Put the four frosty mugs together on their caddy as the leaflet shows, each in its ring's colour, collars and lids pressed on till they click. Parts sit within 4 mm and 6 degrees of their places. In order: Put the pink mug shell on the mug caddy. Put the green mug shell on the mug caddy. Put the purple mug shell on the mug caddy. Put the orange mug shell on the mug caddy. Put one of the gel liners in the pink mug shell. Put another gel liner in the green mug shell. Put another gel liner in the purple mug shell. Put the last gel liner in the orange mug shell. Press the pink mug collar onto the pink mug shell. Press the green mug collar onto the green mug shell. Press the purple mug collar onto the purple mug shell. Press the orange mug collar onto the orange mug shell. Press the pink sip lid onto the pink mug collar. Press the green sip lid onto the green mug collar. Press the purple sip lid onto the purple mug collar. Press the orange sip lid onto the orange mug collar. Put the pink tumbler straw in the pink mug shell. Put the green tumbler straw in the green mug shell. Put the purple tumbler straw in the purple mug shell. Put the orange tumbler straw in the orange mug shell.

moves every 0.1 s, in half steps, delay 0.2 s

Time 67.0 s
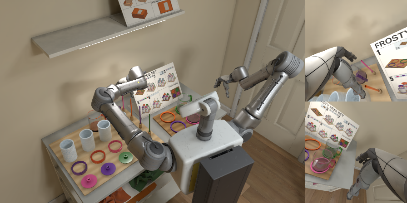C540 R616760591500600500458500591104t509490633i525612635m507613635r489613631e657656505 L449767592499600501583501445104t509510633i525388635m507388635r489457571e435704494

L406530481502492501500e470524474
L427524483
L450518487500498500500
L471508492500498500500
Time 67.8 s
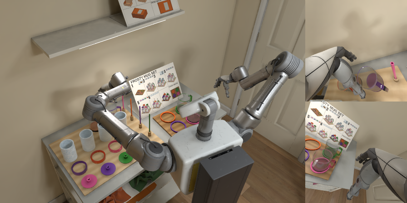C540 R616760591500600500458500591104t509490633i525612635m507613635r489613631e657656505 L426774588499600501587501450104t509510633i525388635m507388635r489457571e427710487

hold
hold
L500498497
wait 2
L500522497
L500548497
L501566498
L501566498e504538512
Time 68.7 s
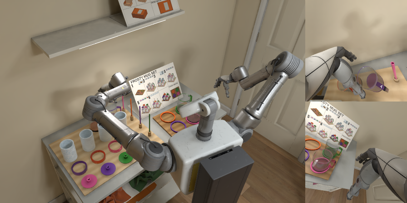C540 R616760591500600500458500591104t509490633i525612635m507613635r489613631e657656505 L426778588499600501587501450104t509510633i525388635m507388635r489457571e427713488

L500554497e505528511
L500536497
L501528496
L500524497
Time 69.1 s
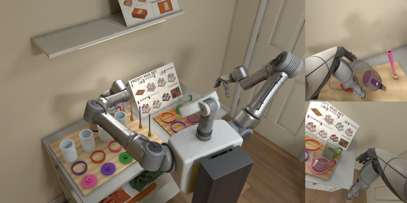C540 R616761591500600500458500591104t509490633i525612635m507613635r489613631e657656505 L426790588499600500587501450104t509510633i525388635m507388635r489457571e427718489

L500514497
hold
L500498497
hold
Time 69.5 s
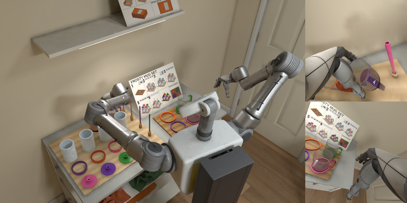C540 R616760591500600500458500591104t509490633i525612635m507613635r489613631e657656505 L426795588499600500587501450104t509510633i525388635m507388635r489457571e427721490

Lt501496501i500502501m500502500
Lt501493501i500505501m500505500
Lt502490501i500508501m500508500
Lt502490500i500508499m500510500
Lt501494500i501493498m500505500
